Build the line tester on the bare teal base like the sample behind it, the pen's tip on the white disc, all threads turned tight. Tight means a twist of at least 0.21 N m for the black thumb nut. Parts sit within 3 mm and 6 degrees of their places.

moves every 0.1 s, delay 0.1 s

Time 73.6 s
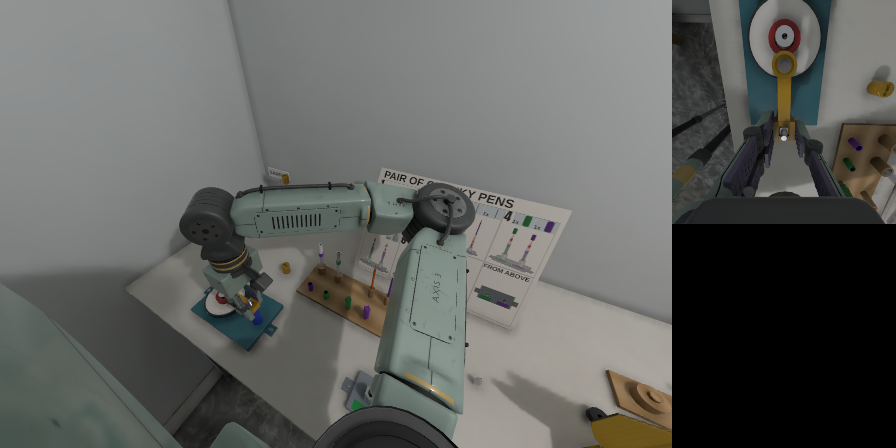C540 R453614318500600500549500587025e543560326

hold
hold
hold
hold
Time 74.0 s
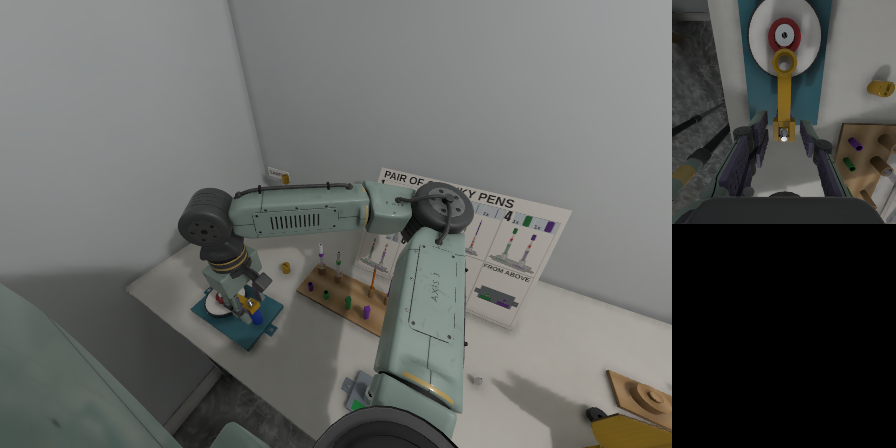C540 R453614318501600500549500587041e542560326

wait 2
R500494500500500501500
R500487500
R500480500e500489497
R501478500500499500500e500487496
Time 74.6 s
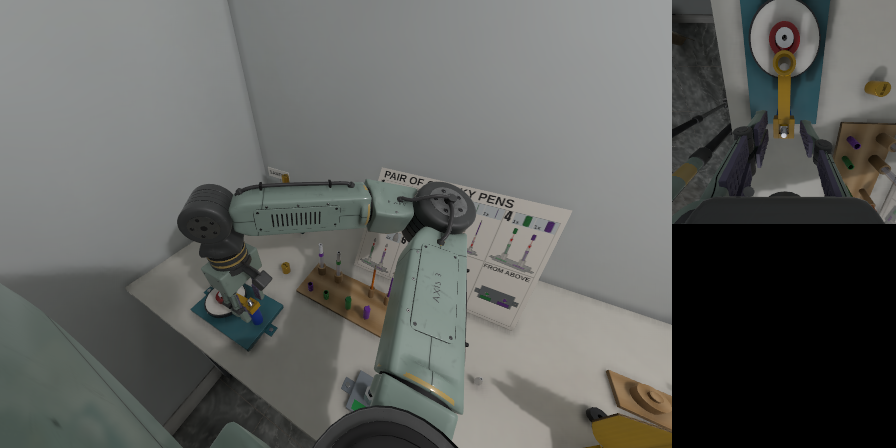C540 R453612318500600500549500587041e543559326

R508479500500497500500
R518482500500494500500
R531480500500489500500
R540477500500483500500e536498480
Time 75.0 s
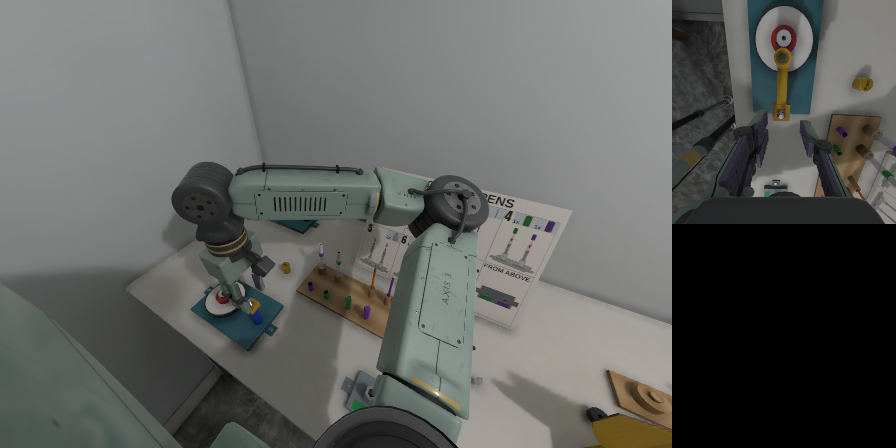C540 R456603318499600500545500589041e546556323

R548474499500478499500e543490470
R550474499500475499500e543488465
R551475499500472499500e543488459
R550475500500471499503e540488457
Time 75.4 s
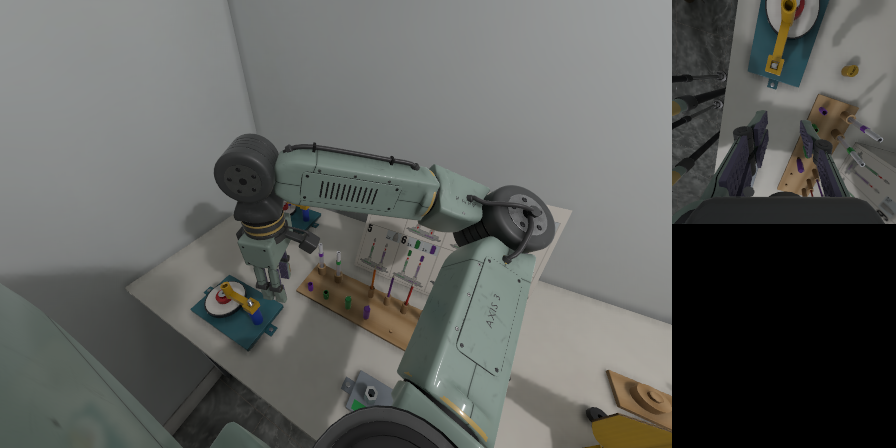C540 R475593318499600501517500599041e563554312

R551475500500470499500e536493457
R552474500500469499507e533492454
R552475500499469499500e529489450
R551475499499471499500e524488449
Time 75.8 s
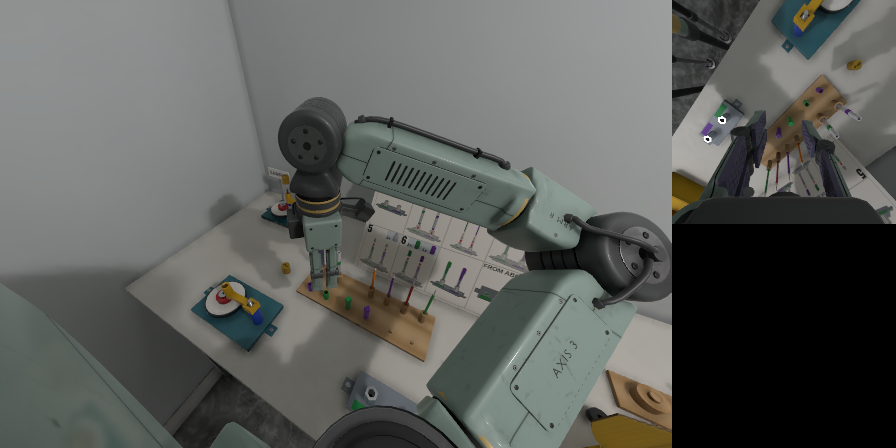C540 R496582318499600501474499597048e579551293

R551475500500473499500e520488449
R551475500500476499500e515487450
R547476500500480499500e510487454
R540480500500486499500e505487461
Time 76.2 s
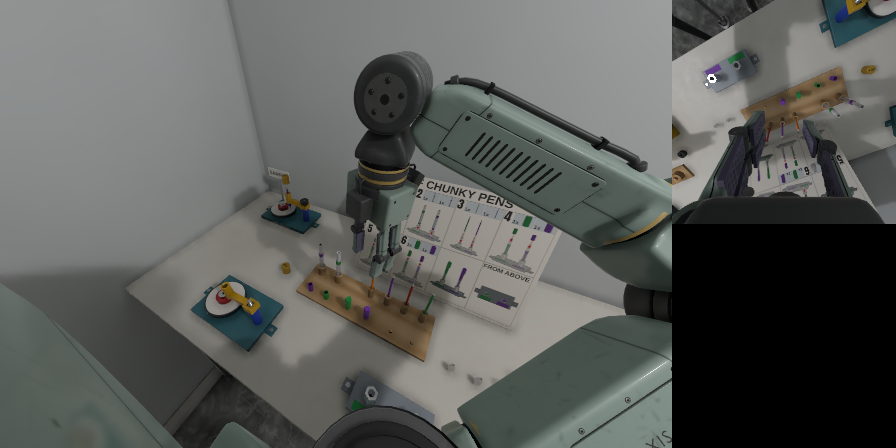C540 R518572317499600500439499579048e587546271

R529486501500492499500e501487470
R518491501e500491482
R508496500e500497493
R503499500500500500500e500499498
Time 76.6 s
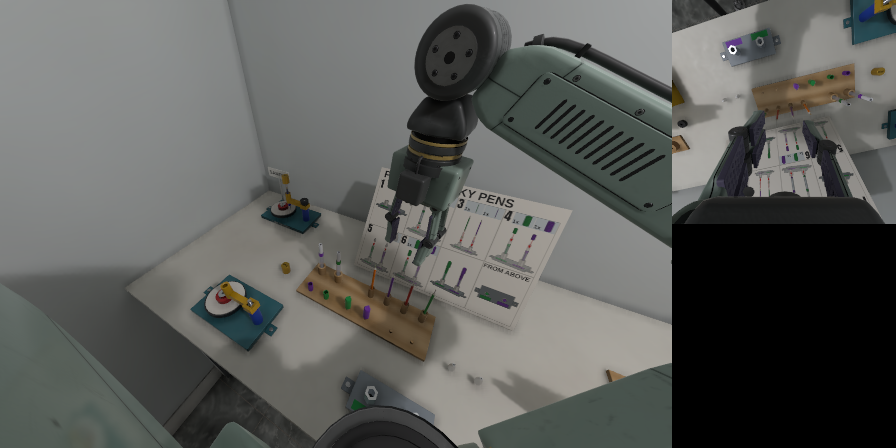C540 R531565317499600500429500570048e589542259

hold
hold
hold
B500498500
B500495500
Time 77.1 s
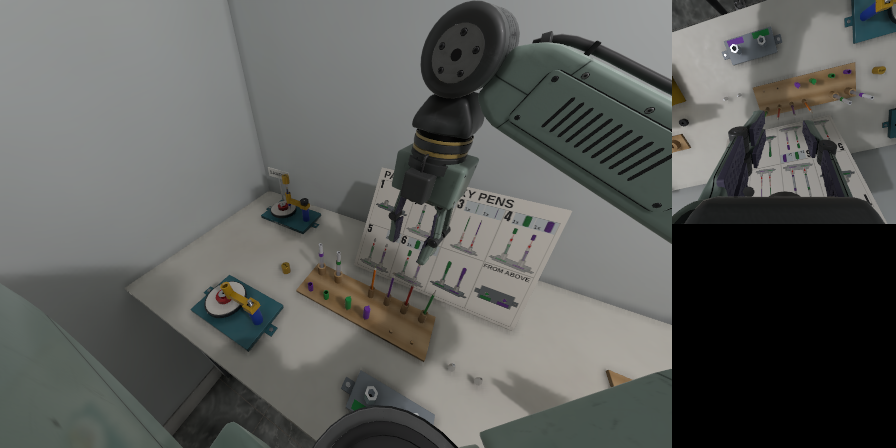C540 R532565317499600500429500570048e589542258

B501491500
B501487500
B501484500
B501480500
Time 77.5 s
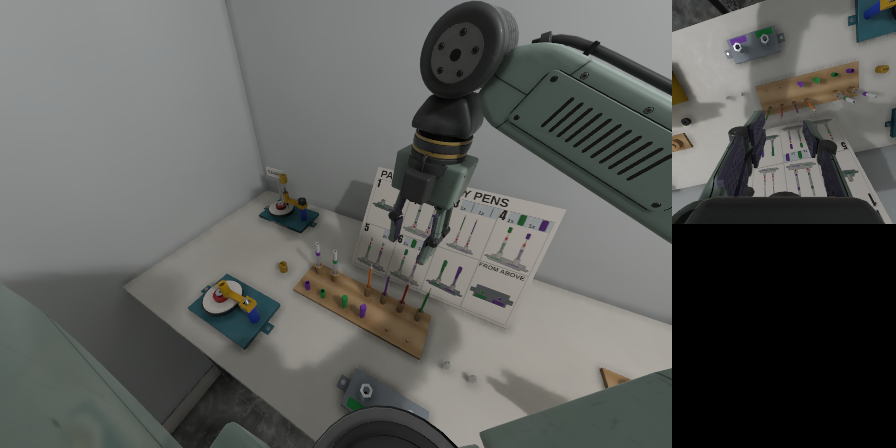C540 R531565317500600500429500570048e589541258

B501477500
B501473500
B502470500
B502468501
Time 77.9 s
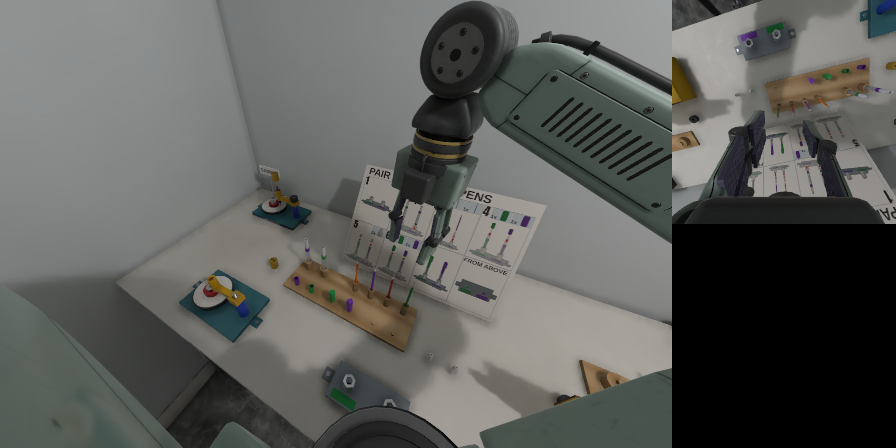C540 R531565317500600500429500570048e589541258

B502465501
B502463500
B502461500
B502458500
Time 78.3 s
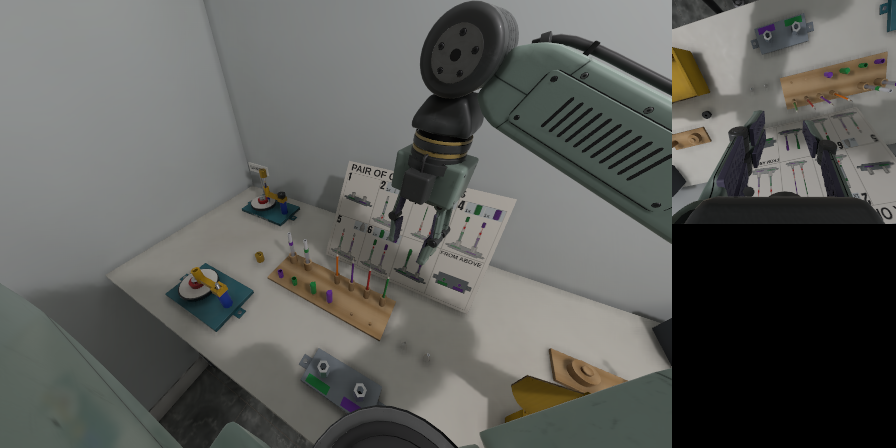C540 R531565317500600500429500570048e589541258

B502457500
B502455500
B502454501
B503453501
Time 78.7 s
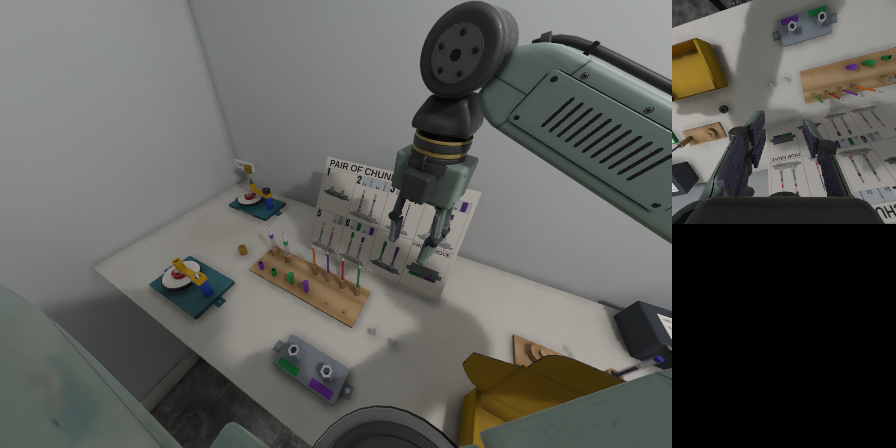C540 R531565317500600500429500570048e589541258

B503455500
B503454500
B502453500
B502454500
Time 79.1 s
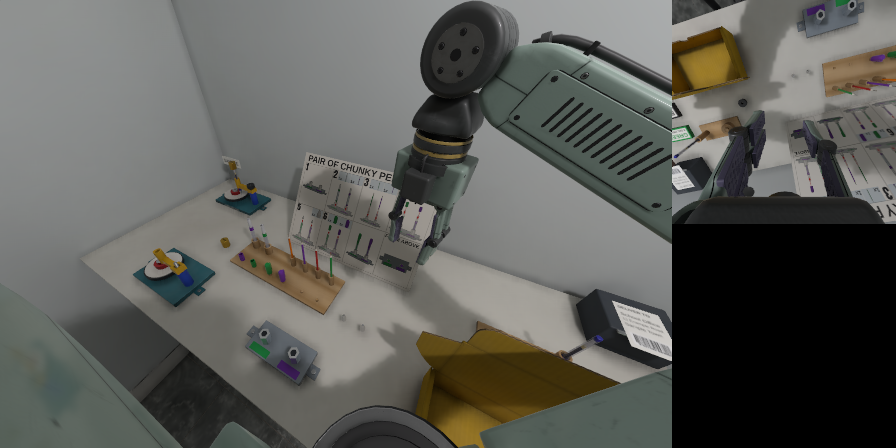C540 R531565317500600500429500570048e589541258

B502456500
B502457501
B502458501
B502460500
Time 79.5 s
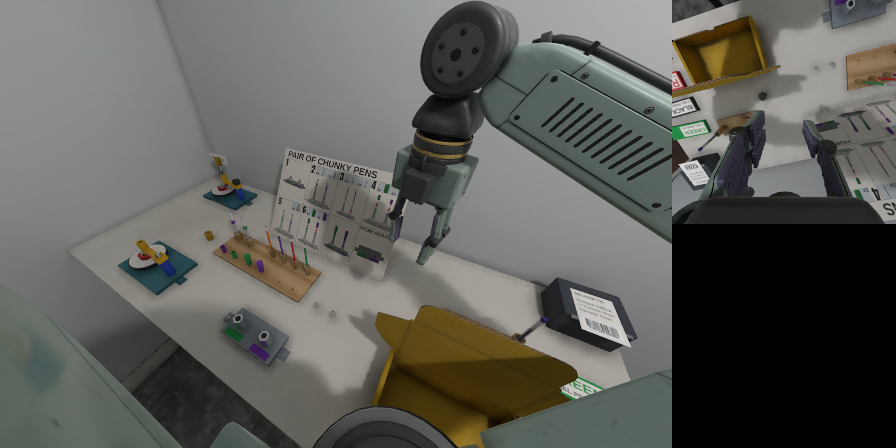C540 R531565317500600500429500570048e589542258

B502462500
B502464500
B502466500
B502469500
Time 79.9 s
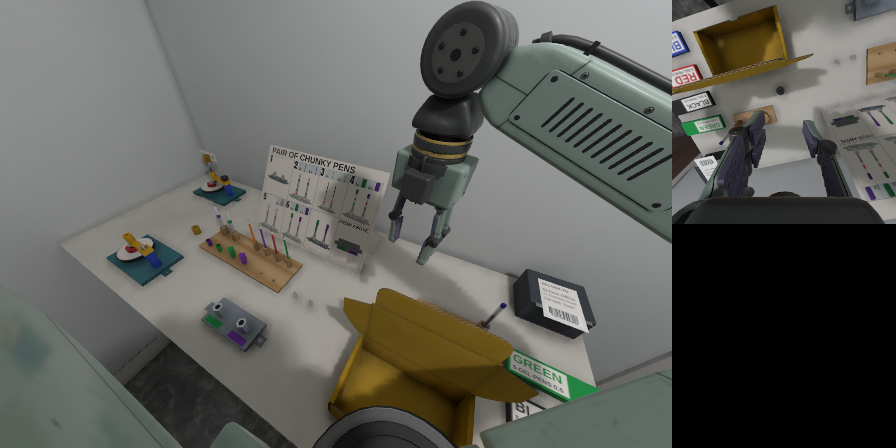C540 R531565317500600500429500570048e589541258

B502472500
B501475500
B501479500
B501482501
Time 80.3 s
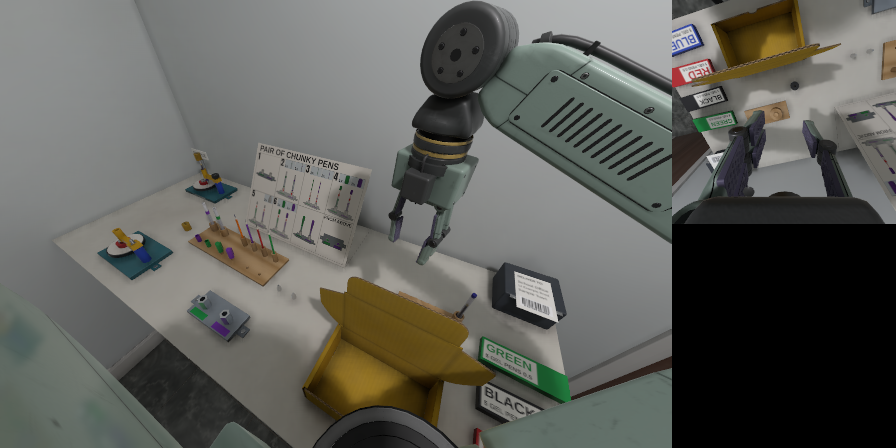C540 R531565317499600500429499570048e588542258

B501486500
B501490500
B500494500
hold
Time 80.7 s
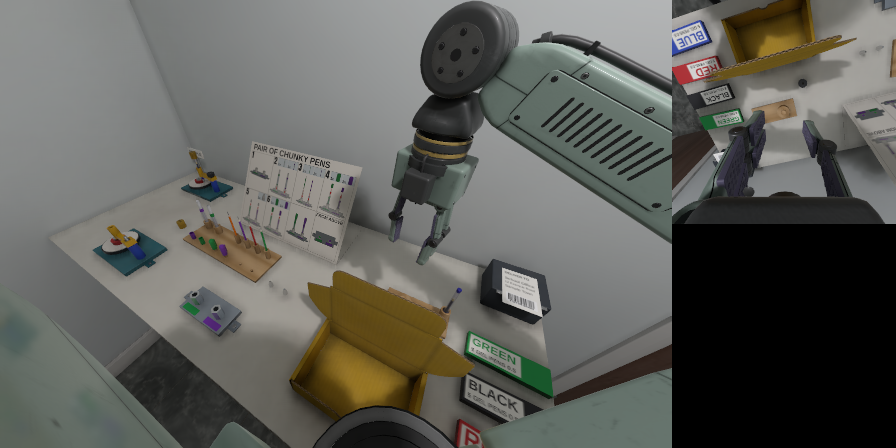C540 R531565317499600500429499570048e589542258

hold
hold
hold
hold
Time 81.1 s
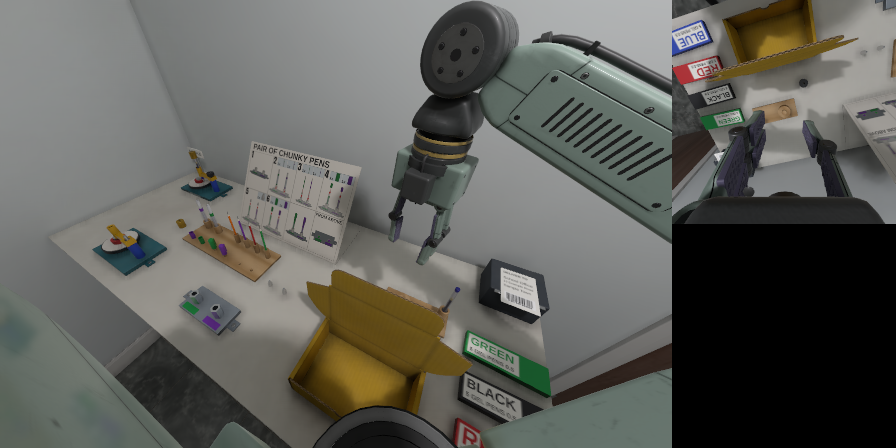C540 R531565317500600500429500570048e589541258

R499506501
R497514502
R493527504
R490539507e504512507
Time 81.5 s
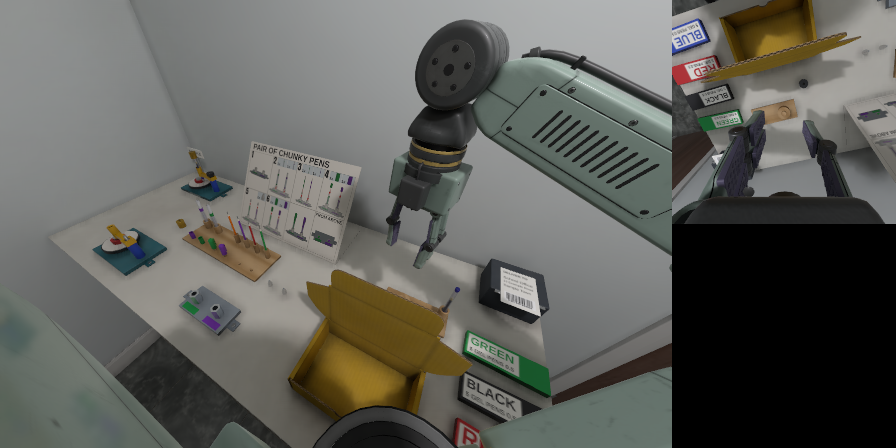C540 R531569318500600500429500570048e589543259

R488547509500497500500e504515510
R487551510500494500500e504519515
R485553509500491500500e504522518
R484553508500490500500e503523519
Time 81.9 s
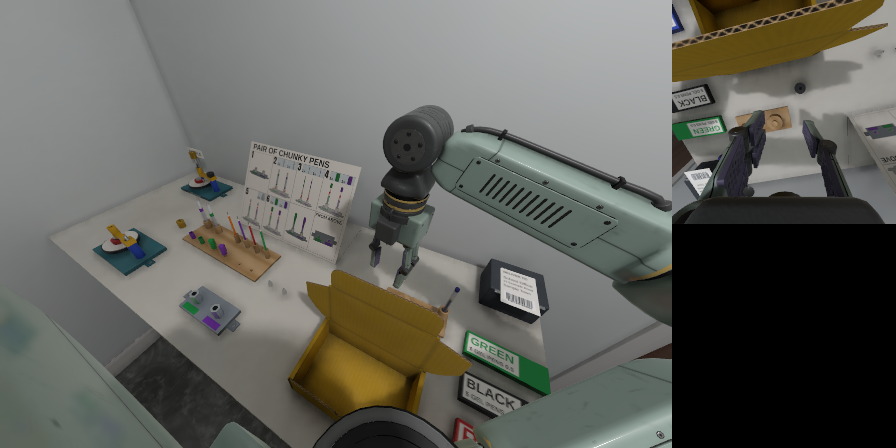C540 R525589322500600499425500566048e591549263

R483553506501489500500e502525519
R483552504501490500500e501524518
R483549501501491500500e500522517
R485542499500494500500e499518515
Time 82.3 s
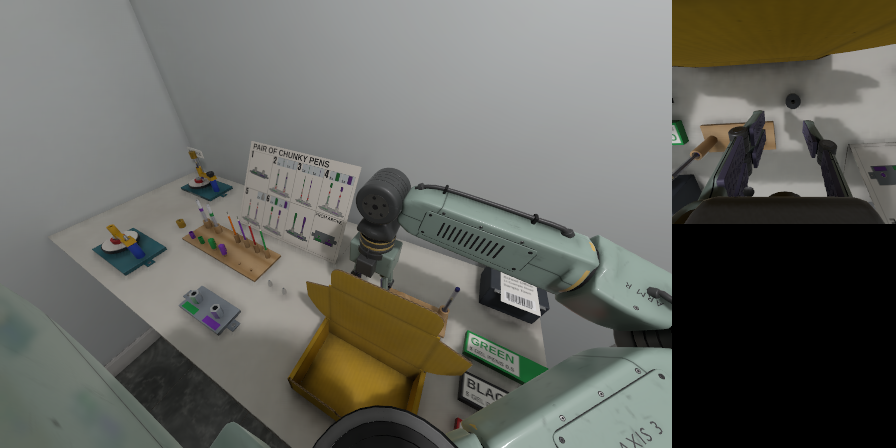C540 R518611324500600500416501554048e592559272

R490531499500496501500e500515509
R495520500
R499510500
R500505499
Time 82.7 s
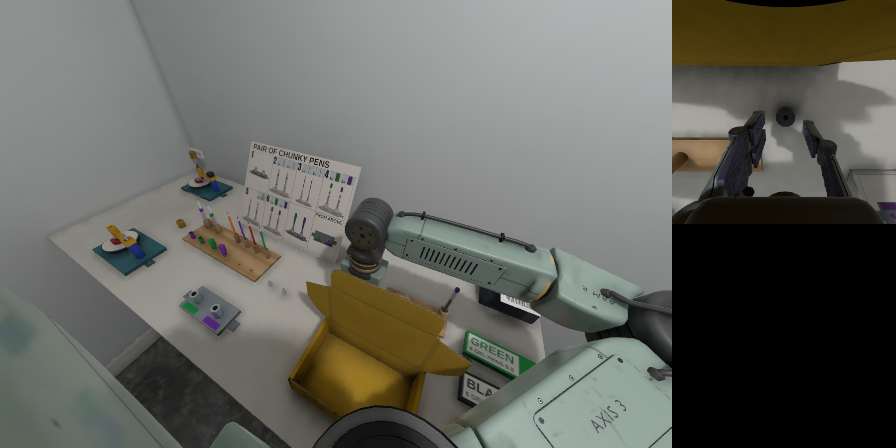C540 R515623324500600499413500549048e592566276

R500502500
R500501500
hold
hold
R499503500500500499500
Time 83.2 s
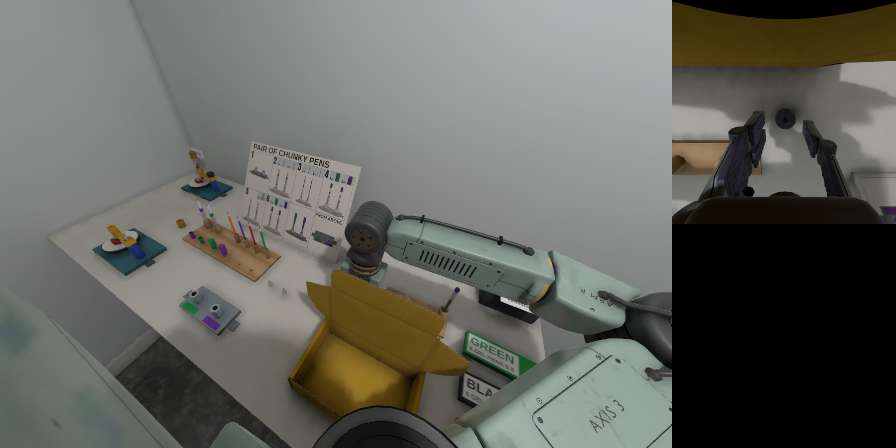C540 R515624324500600500413500550048e592567276

R499507500
R498512500
R498515500
R499514500
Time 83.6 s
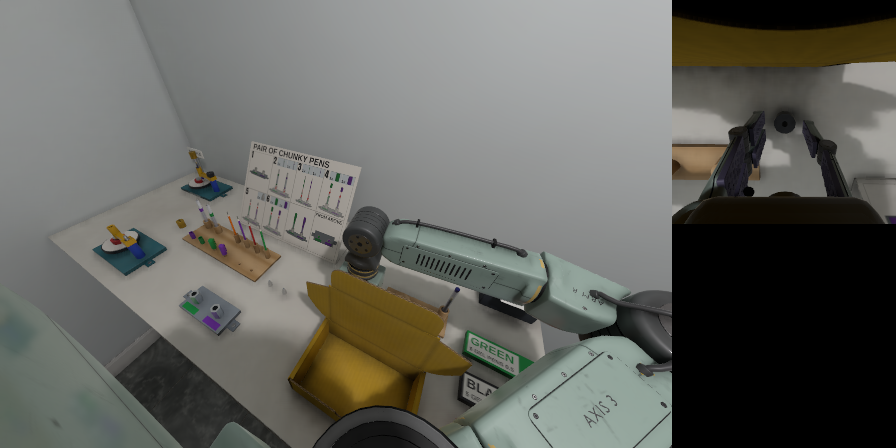C540 R514628324501600500413501549048e592568278

R500510500
hold
R500501500
R500500500501500500470
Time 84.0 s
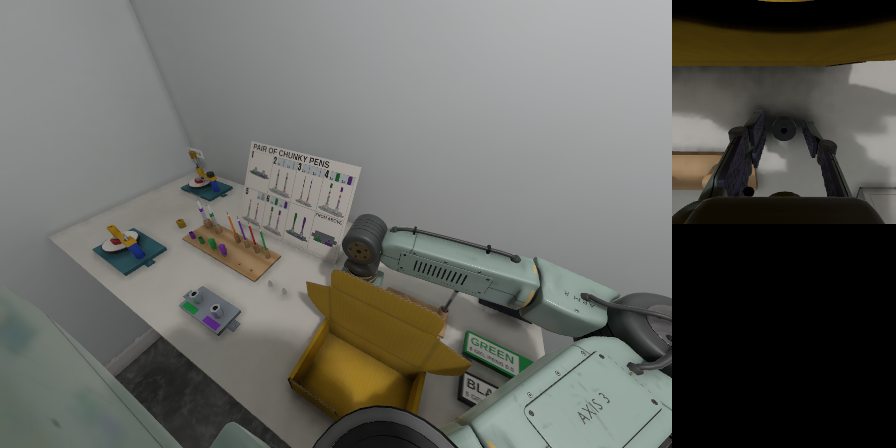C540 R514631324500600500413501550048e592570278

hold
R500500500500500500500
hold
hold
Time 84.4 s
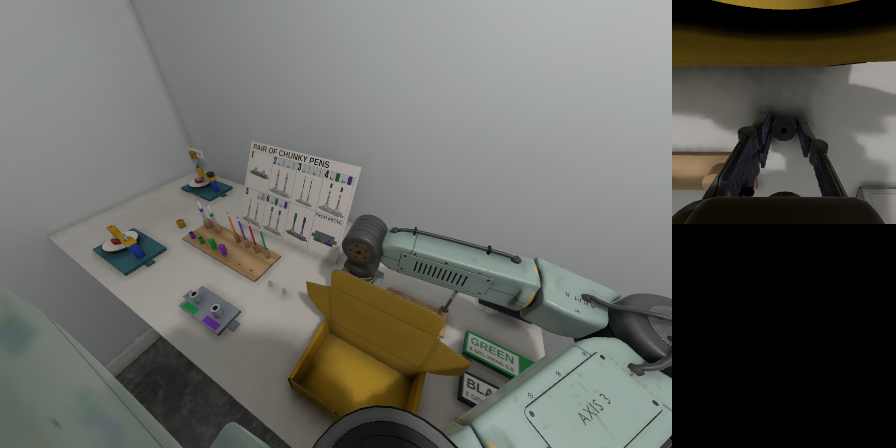C540 R514632324500600500413500550030e592570278

hold
hold
hold
hold
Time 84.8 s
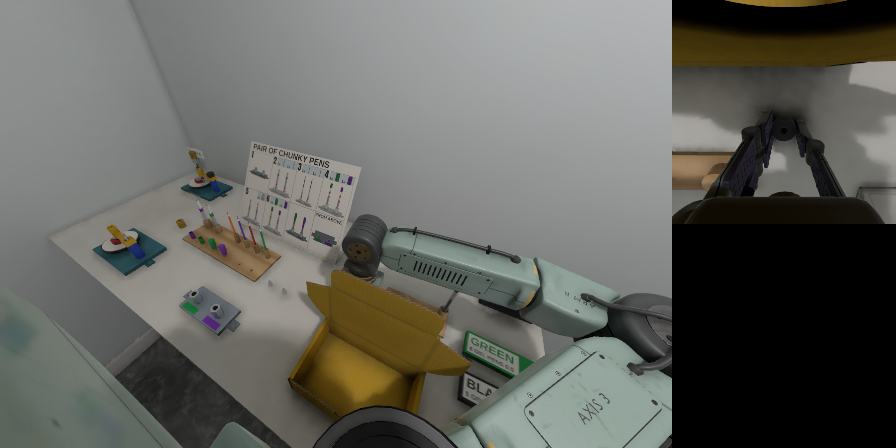C540 R514632324500600500413500549028e592570278

hold
R500495500
R500488500e500491498
R501477501500499500500e499488498
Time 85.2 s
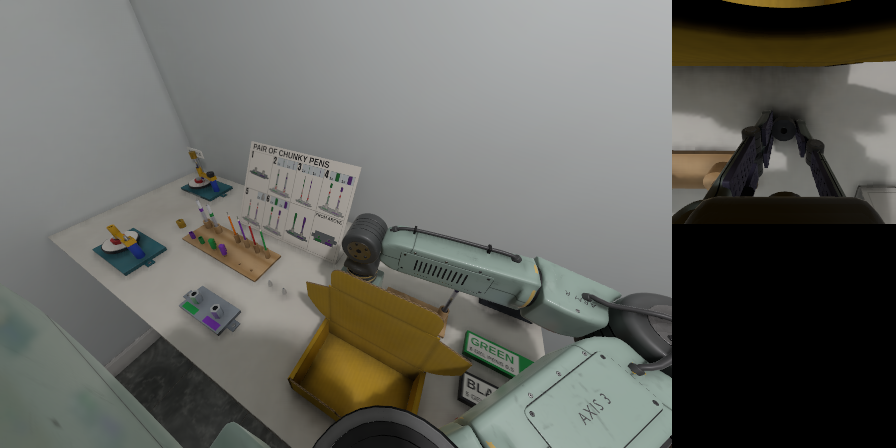C540 R514630324500600500413500549027e592570278

R503467503500498500500e499486497
R504457505500496501500e497483497
R505453506499493500500e497480498
R505449507499491500500e495480501
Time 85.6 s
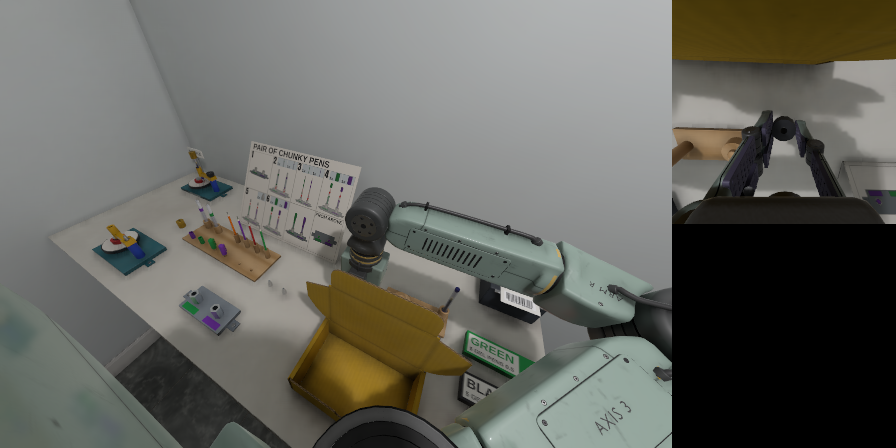C540 R515615325500600500411500546027e591564276

R504449506500490500500e494481502
R502450504500490500500e493481503
R501449502500491500500e492481504
R500448501500492500500e490478504
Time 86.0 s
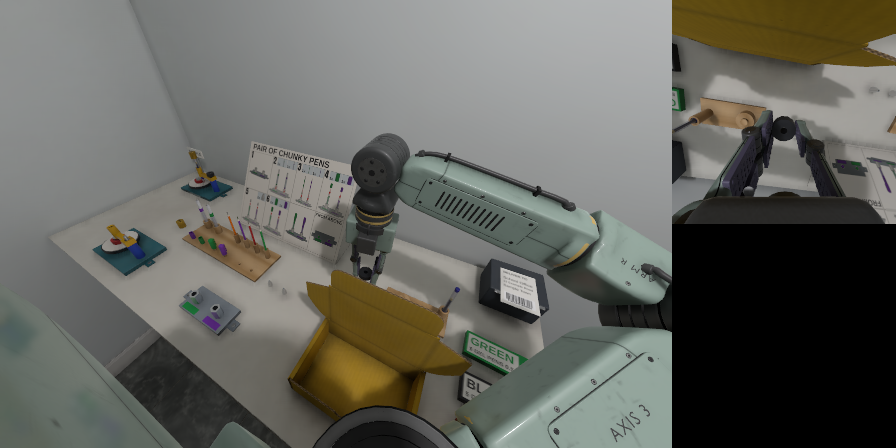C540 R517594327500600500406500533027e589556277

R499451500499493500500e490478504
R498454500e489478504
R499461500e490481503
R500472500e493486502
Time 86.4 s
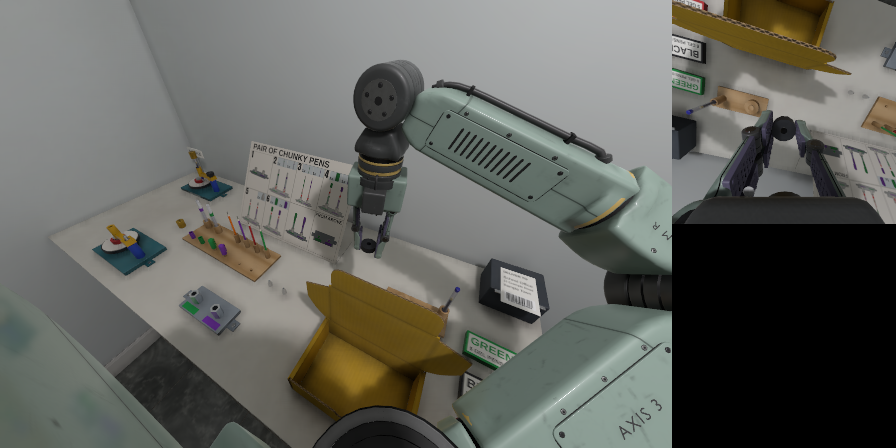C540 R516573327500600500403500525027e585546278

R500482500e495491501
R500492501
hold
hold
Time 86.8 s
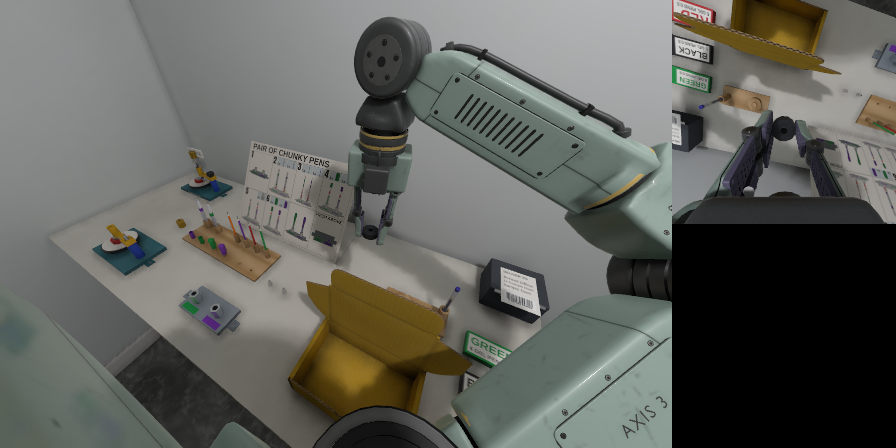C540 R516566327500600500403500525027e583542278

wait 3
B500503500
B499507500
B499513500
B499518500
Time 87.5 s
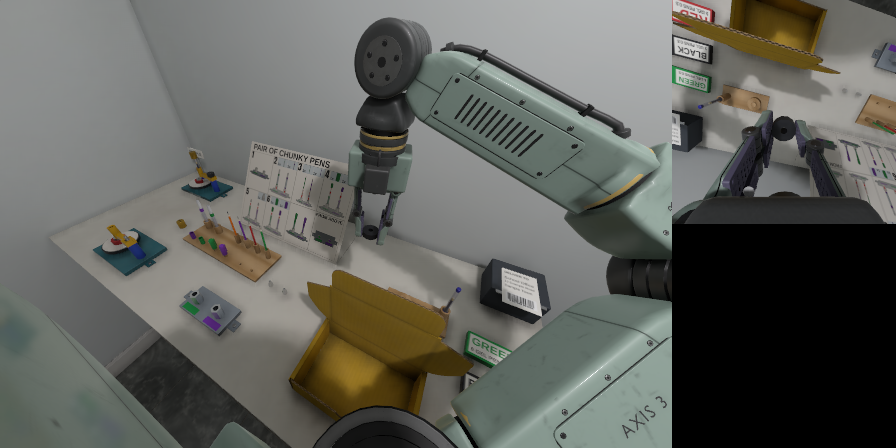C540 R516567327500600500403500526027e583542279

B498523500
B498527500
B497531501
B497534501
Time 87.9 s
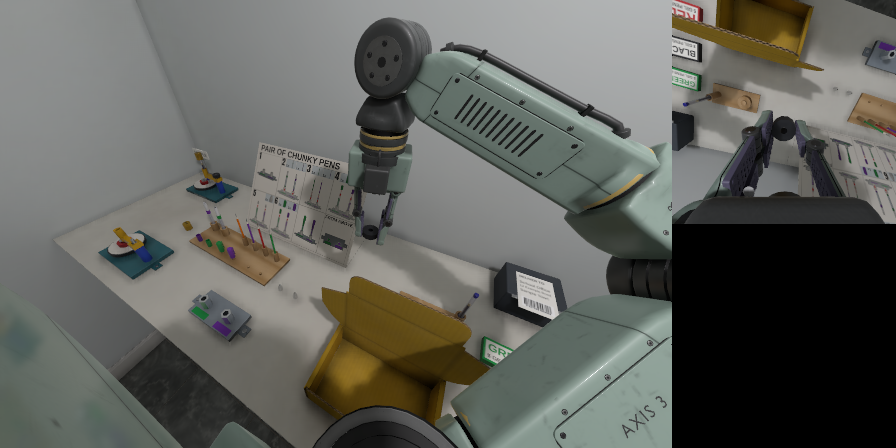C540 R516567327500600500403500526027e583542279

B497538500
B497540500
B497543500
B497544501
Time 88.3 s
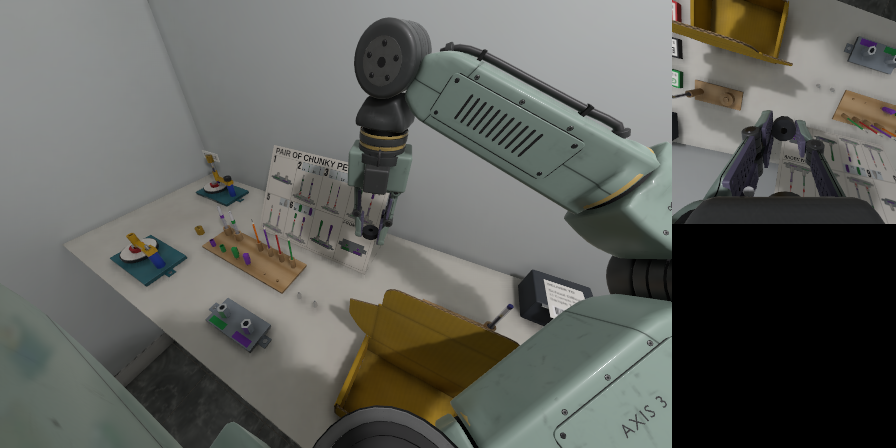C540 R516567327500600500403500526027e583542279

B497545500
B496544500
B496543500
B497542501
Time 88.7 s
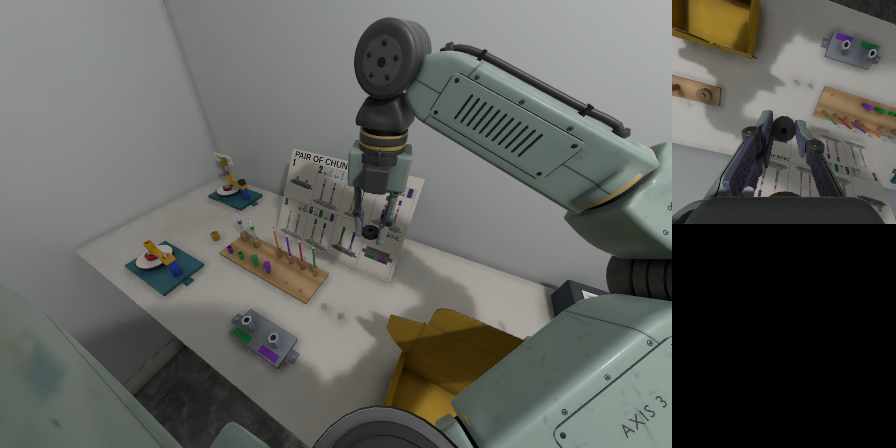C540 R516567327500600499403500526027e583542278

B497542501
B497538500
B497536500
B497532500
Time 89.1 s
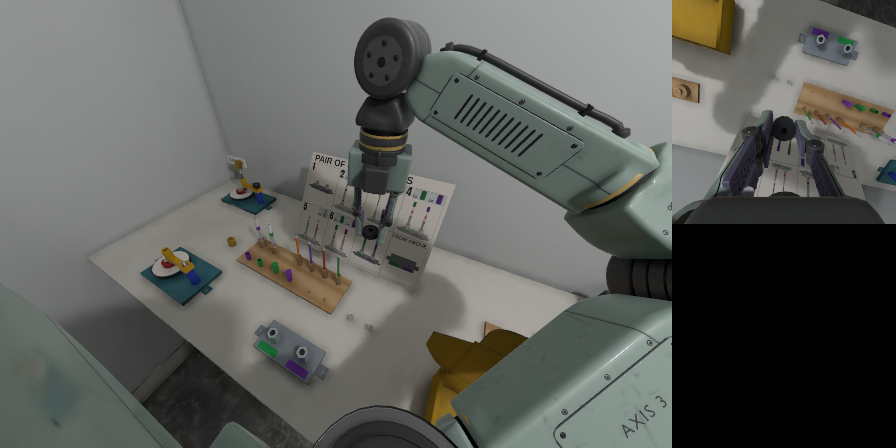C540 R516567327500600499403500526027e583542278

B498529500
B498524500
B499519500
B499514500
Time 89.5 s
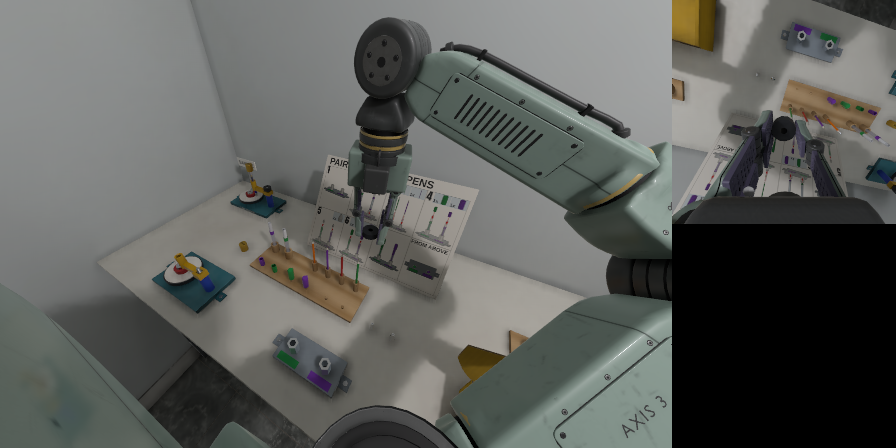C540 R516567327500600499403500526027e583542278

B499510500
hold
hold
hold
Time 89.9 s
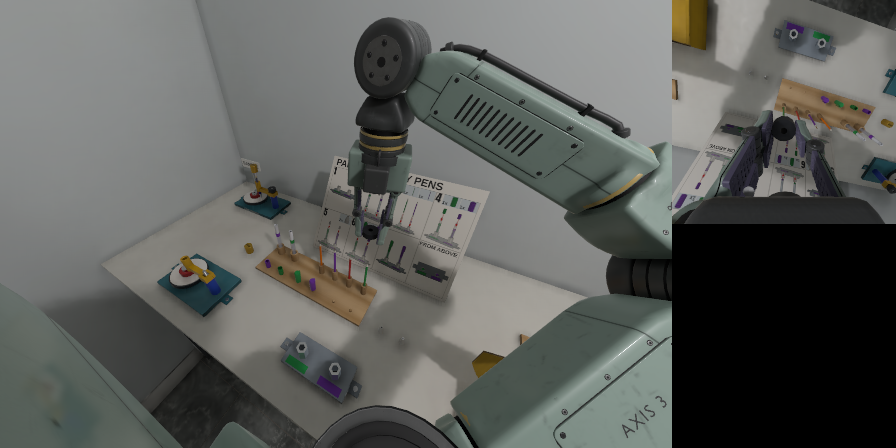C540 R516567327500600499403500526027e583542278

hold
hold
R495502500500499500500
R488505501500497500500
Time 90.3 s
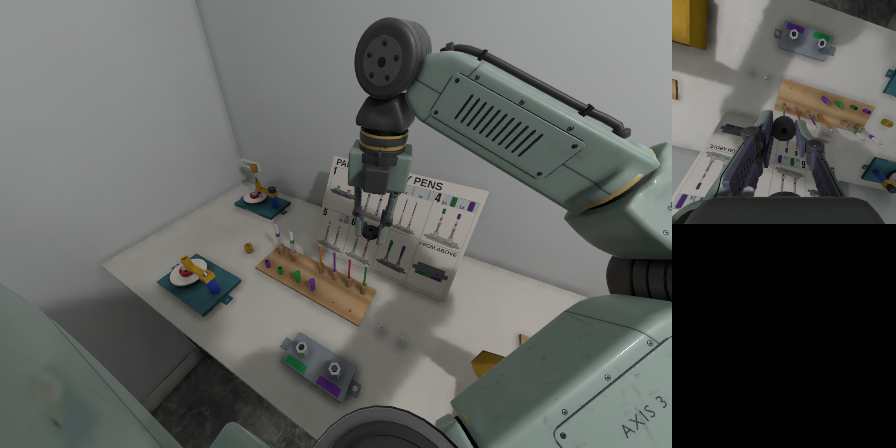C540 R516567327500600500403500526027e583542279

R476509503501493500500
R466513504501489500500e486498524
R456517504500484500500e480498531
R452519505500481500500e476500536
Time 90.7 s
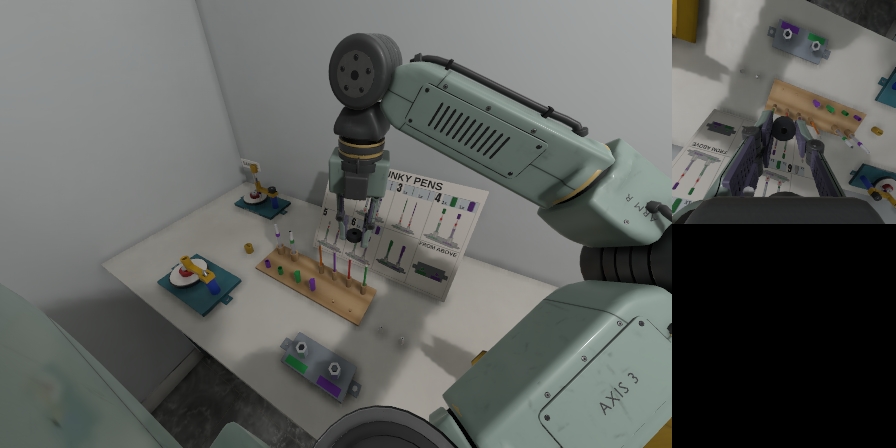C540 R507570328500600500401500516027e579542285

R450519506500478500500e472504540
R448519506500475501500e468506541
R448518507500473501500e465508540
R447517507501472501500e462508538
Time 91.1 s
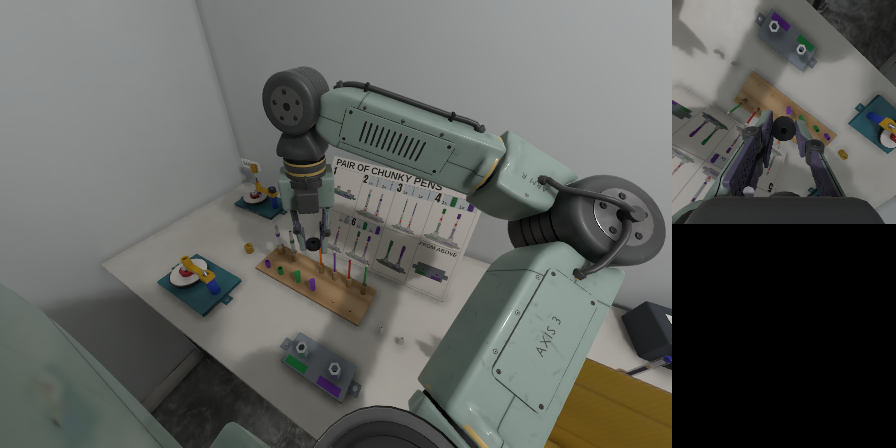C540 R486578331501600499401501485027e568543302

R448517507501472501500e460509535
R448517506500472501500e457510533
R447517506500472501500e454510530
R448516506501473501500
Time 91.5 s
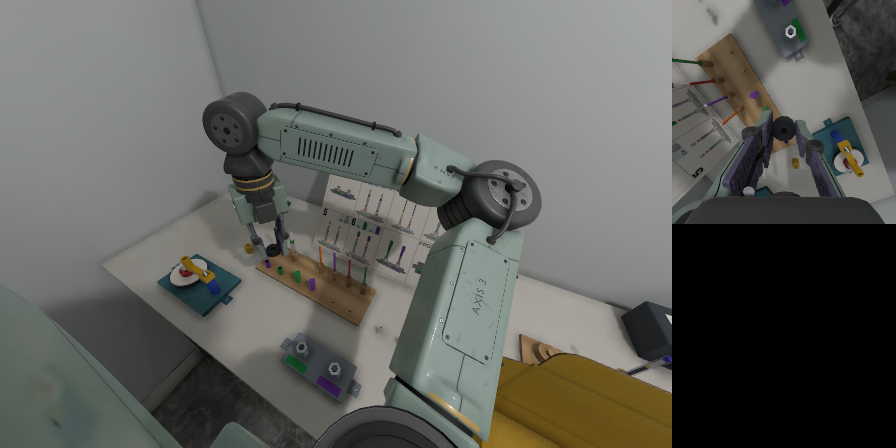C540 R464586334501600499415500447027e550546317

R447517506501473501500
R448517506500475501500e453512519
R449518506500478501500e453510515
R450518506501481501500e454511512
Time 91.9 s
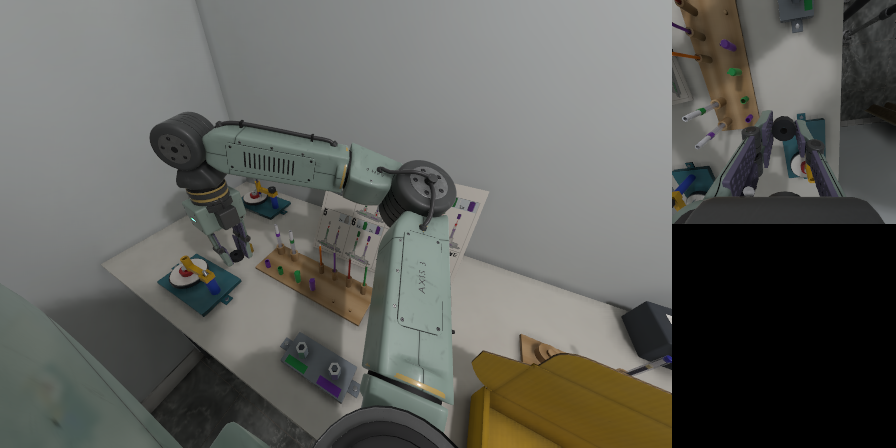C540 R442593336501600499442500419027e530551327

R454518506501485501500e457511509
R459517505501489501500e462511506
R472513504500494501500e475508503
R484510503
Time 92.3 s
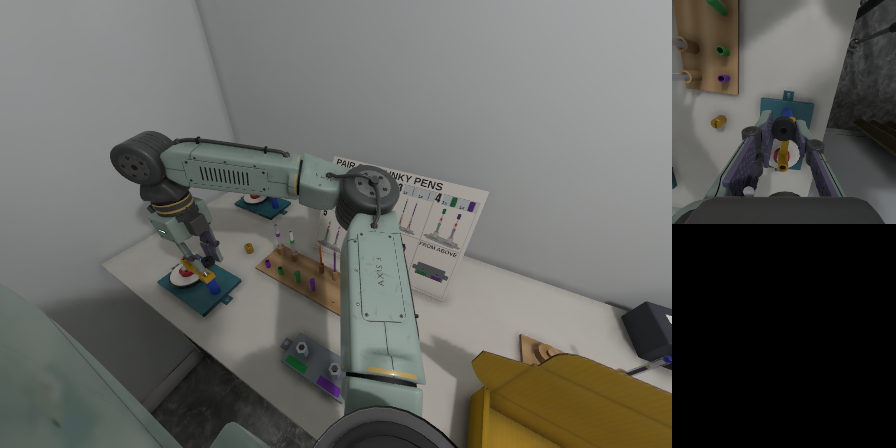C540 R423600338501600500461500408027e511555331

R494506502
R498504501
hold
R501501500
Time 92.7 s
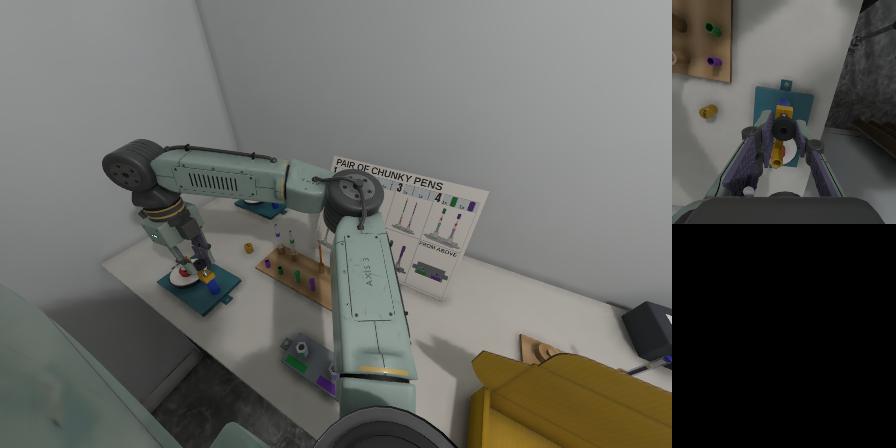C540 R418603339500600500463500407027e507557332

hold
hold
hold
R500503500
R501505500501500499500
